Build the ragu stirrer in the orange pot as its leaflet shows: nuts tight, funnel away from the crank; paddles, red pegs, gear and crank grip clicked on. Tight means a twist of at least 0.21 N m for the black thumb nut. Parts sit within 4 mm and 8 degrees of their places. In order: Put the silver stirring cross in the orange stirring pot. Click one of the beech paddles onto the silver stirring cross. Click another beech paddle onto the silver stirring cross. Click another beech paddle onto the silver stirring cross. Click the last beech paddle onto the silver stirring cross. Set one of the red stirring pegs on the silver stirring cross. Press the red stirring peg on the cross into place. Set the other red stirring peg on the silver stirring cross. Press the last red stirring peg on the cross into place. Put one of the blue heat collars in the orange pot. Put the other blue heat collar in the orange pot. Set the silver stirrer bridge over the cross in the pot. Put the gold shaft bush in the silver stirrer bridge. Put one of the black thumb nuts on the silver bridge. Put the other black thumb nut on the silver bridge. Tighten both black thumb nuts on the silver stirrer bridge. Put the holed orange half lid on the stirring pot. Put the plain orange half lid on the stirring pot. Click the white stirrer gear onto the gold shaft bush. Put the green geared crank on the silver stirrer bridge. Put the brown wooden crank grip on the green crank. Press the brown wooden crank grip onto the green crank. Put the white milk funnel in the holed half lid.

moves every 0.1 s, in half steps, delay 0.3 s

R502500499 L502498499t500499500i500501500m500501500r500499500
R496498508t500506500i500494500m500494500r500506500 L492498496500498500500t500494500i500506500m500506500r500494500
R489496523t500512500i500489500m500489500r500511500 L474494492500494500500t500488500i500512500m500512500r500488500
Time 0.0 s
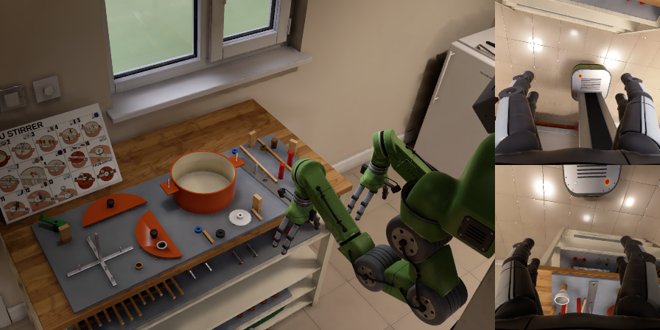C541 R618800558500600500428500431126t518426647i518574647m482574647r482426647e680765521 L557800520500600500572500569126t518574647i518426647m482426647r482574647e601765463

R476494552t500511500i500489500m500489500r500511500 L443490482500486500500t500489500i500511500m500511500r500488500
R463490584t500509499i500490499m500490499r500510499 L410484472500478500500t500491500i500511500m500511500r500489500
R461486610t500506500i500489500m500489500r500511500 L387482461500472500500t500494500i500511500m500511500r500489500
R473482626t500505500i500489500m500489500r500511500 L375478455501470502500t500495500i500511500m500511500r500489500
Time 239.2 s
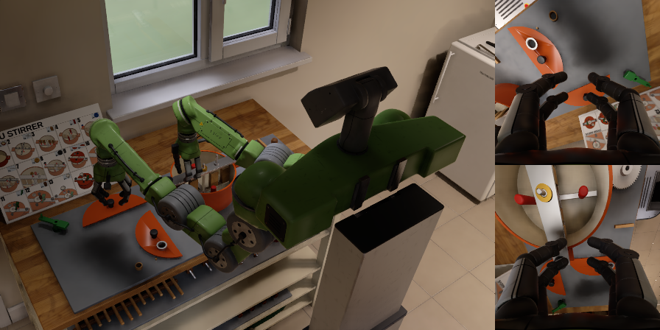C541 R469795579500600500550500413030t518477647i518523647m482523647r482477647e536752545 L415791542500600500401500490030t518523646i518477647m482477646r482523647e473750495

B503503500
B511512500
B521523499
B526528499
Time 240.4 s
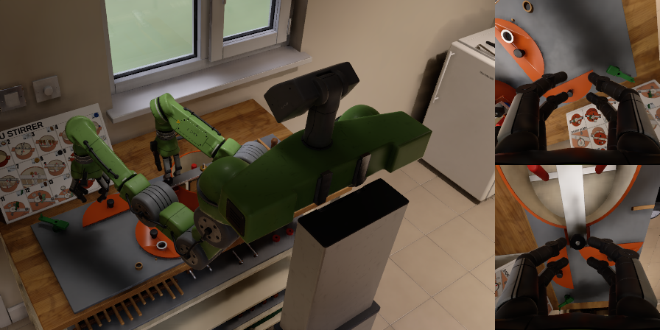C541 R453795581500600500550500413030t518477647i518523647m482523647r482477647e521753547 L399791544500600501400500490030t518523646i518477647m482477646r482523647e458750497

hold
hold
L512490496
hold
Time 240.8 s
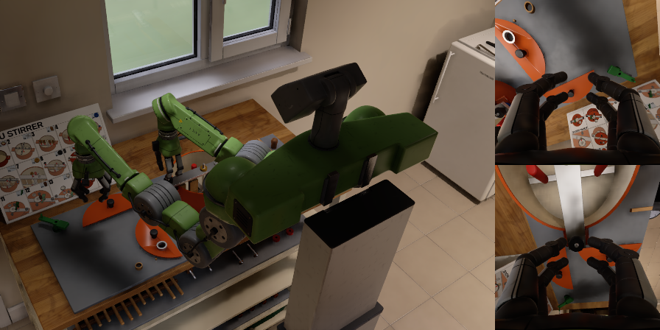C541 R453796582500600500550500413030t518477647i518523647m482523647r482477647e520752548 L398792545501600500400501490030t518523646i518477647m482477646r482523647e457750498

R507500497 L507496497
R504508498 L504498498
R502508497 L504496498499500502500
hold
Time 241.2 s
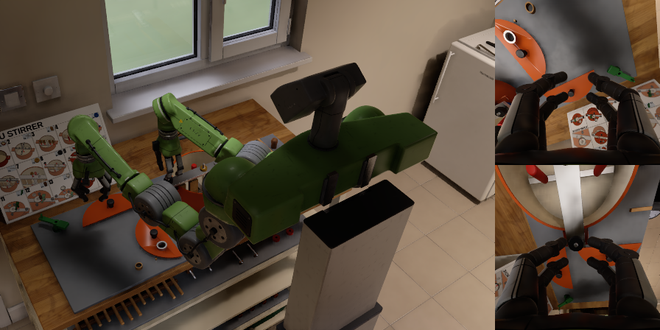C541 R454795581500600500550500413030t518477647i518523647m482523647r482477647e521752547 L400791544500600500400500490030t518523646i518477647m482477646r482523647e457750497

hold
hold
hold
R504500501
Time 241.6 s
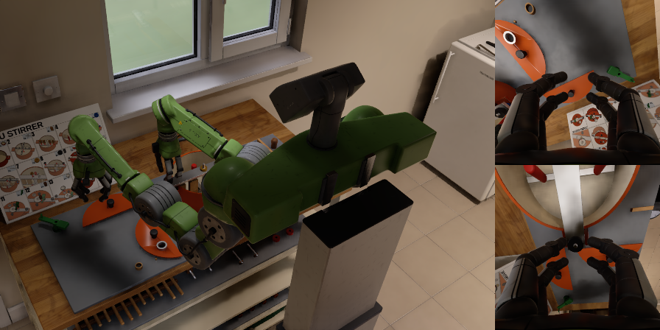C541 R453797581500600500550500413030t518477647i518523647m482523647r482477647e521753547 L400791544499600500400499490030t518523646i518477647m482477646r482523647e458750497

hold
hold
L503498499
hold
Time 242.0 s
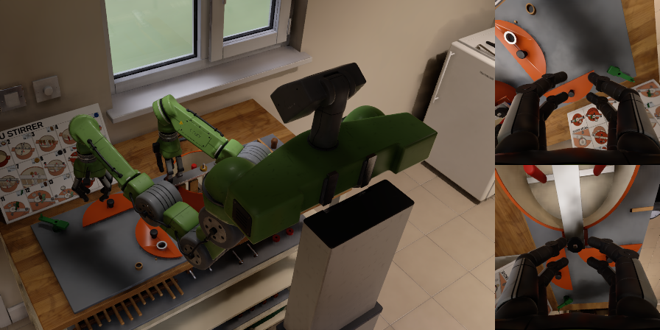C541 R454797581500600500550500413030t518477647i518523647m482523647r482477647e521753547 L400790544499600500400499490030t518523646i518477647m482477646r482523647e458750497

hold
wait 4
R500516500e500496500
R494534501
R497542501
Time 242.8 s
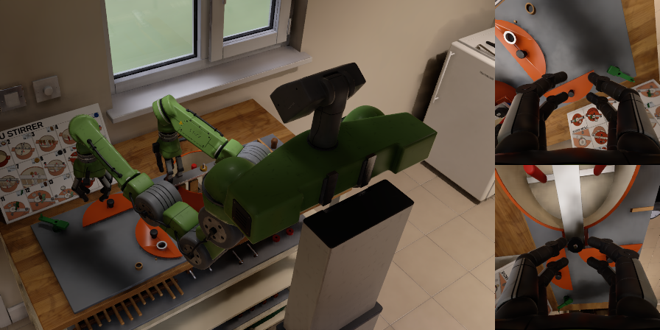C541 R454797581500600500550500413030t518477647i518523647m482523647r482477647e521753547 L400791544499600500400499490030t518523646i518477647m482477646r482523647e458750497

R501538498
R503522499
hold
hold
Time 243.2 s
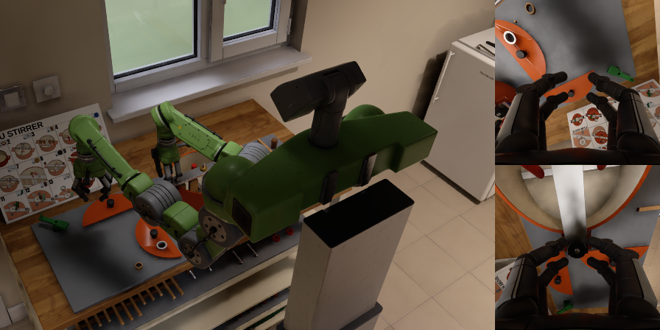C541 R452804581500600500550500413030t518477647i518523647m482523647r482477647e521754547 L400791544499600500400499490030t518523646i518477647m482477646r482523647e458750497

hold
Rt500503500i500497500m500497500r500503500
Rt500509500i500492500m500492500r500509500
Rt500512500i500488500m500488500r500512500
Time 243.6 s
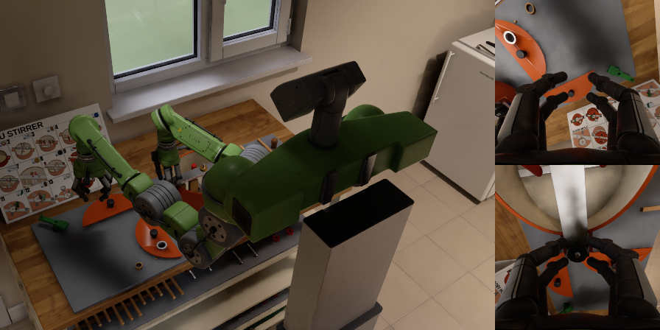C541 R452806581500600500550500413030t518477647i518523647m482523647r482477647e521756547 L400791544499600500400499490030t518523646i518477647m482477646r482523647e458750497

Rt500505498i500493498m500494498r500507498
Rt500515493i500478490m500478490r500523490
Rt500520490i500472486m500472486r500528485
Rt500524488i500468481m500467481r500533480
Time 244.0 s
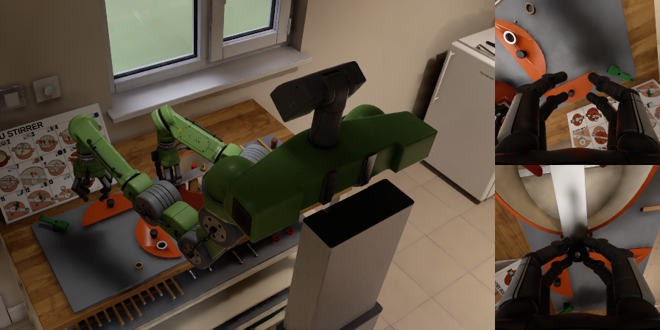C541 R452806581500600500550500413012t518487647i518515647m482515647r482485647e521756547 L400791544499600500400499490030t518523646i518477647m482477646r482523647e458750497

Rt500523487i500468479m500468480r500533478
Rt499519489i500471482m500472482r500530481
Rt498514492i500475486m500476486r500526485
Rt498513493i500477487m500478488r500524487
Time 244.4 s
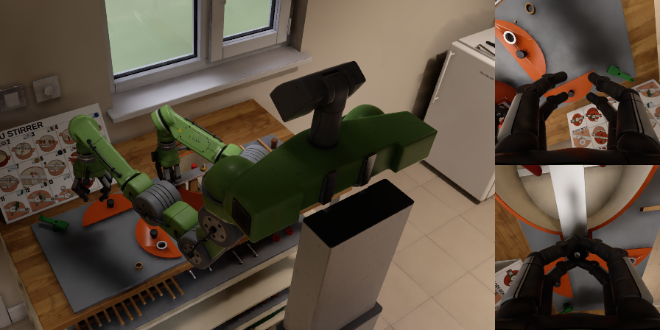C541 R452806581500600500550500413000t520496643i518506643m482506643r482493644e521756547 L400791544499600500400499490030t518523646i518477647m482477646r482523647e458750497

R504494501502506501500t498509496i500481491m500483492r500519491
R504496501500528500500t498508497i500484492m500485493r500517492
R504496501499552502500t498506497i500487494m500488494r500514494
R504498501499566502500t498504498i500491496m500491496r500509496
R506498499500564500500t498503499i500494498m500493498r500505498
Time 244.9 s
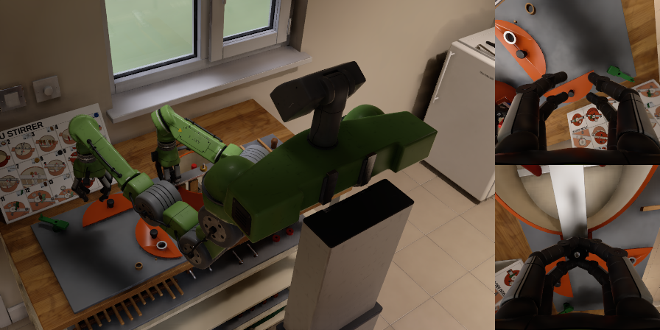C541 R452806581500600500548500413000t521496643i518506644m482505644r482494644e521756547 L400791544499600500400499490030t518523646i518477647m482477646r482523647e458750497

R506496499500540500500t498502499i500497499m500495498r500502499
R506498499500516500500t499502500i500499500m500497499r500499500
R506498499500506500500t499501500i500501501m500498500r500498501
Rt499501500i500502501m500498500r500497501
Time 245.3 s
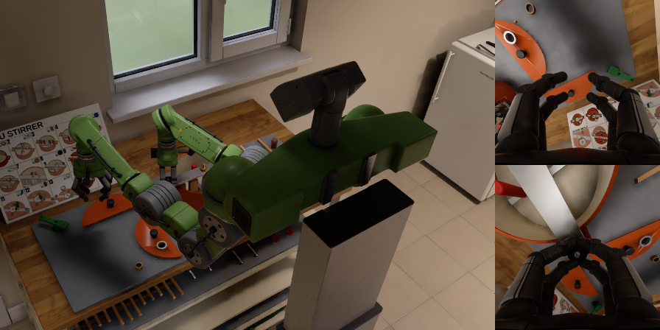C541 R452806581499600500509500400000t520493645i518506644m482508645r482495644e521757547 L400791544499600500400499490030t518523646i518477647m482477646r482523647e458750497

R506498499500510500500t499501500i500503501m500499500r500496501
R506498499500536500500t499500500i500504501m500499500
R506498499500560500500m500499500r500495501
R506498499500548500500m500499500r500495502
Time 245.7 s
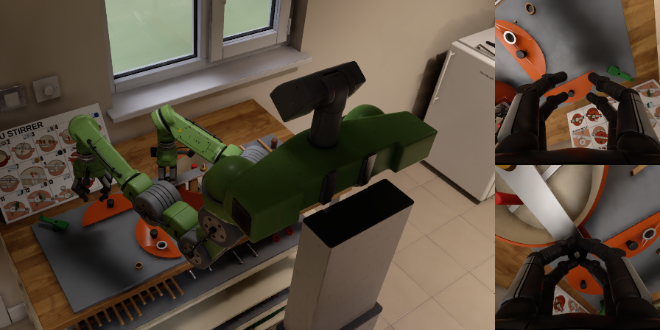C541 R452806581500600500503500400000t520492646i518506645m482509646r482495645e521757547 L400791544499600500400499490030t518523646i518477647m482477646r482523647e458750497

Ri500505502
Rm500499500
hold
Ri500504501m500499500r500496501
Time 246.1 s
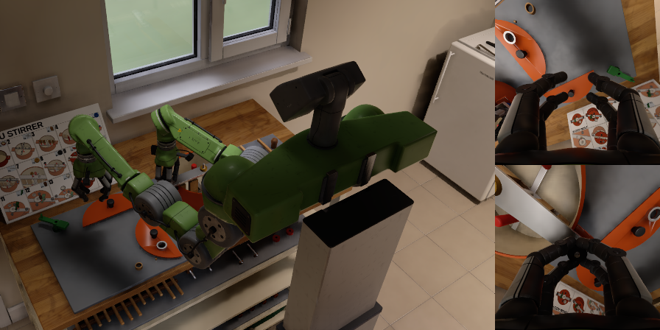C541 R452806581500600500475500403000t520491646i518505645m482510646r482495645e521757547 L400791544499600500400499490030t518523646i518477647m482477646r482523647e458750497

Rt499500500i500501500r500499500
Rt500499500m500501500
Rt500498500i500502500r500498500
Rt500498500i500503500m500502500r500497500
Rt500497500i500504500m500503500r500496500
Rt500494500i500509501m500507500r500490501
Rt499488500i500518502m500512500r500480502
Rt499491500i500522503m500509500r500476503
Ri500526504r500473504
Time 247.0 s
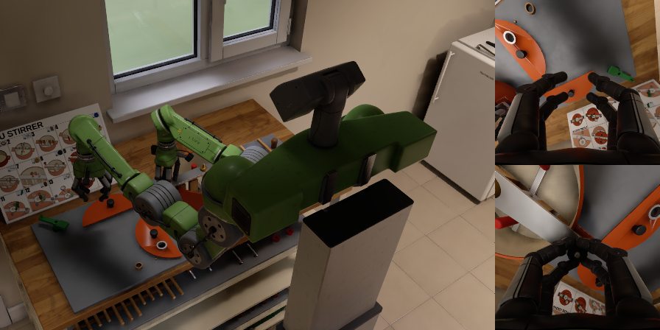C541 R452806581500600500475500403002t520488646i518506644m482513647r482495644e521757547 L400791544499600500400499490030t518523646i518477647m482477646r482523647e458750497

R504492498501506503500t500498501i500526505r500474504
Ri500506501r500496501
R503498499500502500500i500495500r500506500
Ri500492500r500509500
